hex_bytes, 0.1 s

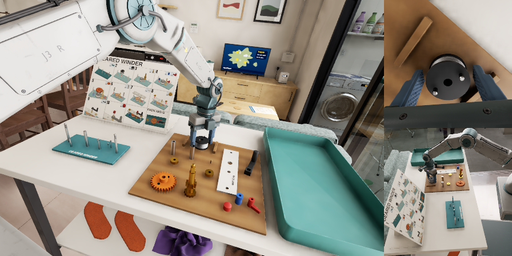R 74 381 620, 0 100 0, 88 0 48, 70. Camera 406, 4 46 89, 100 -10 0

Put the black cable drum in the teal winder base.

800800800800800800974
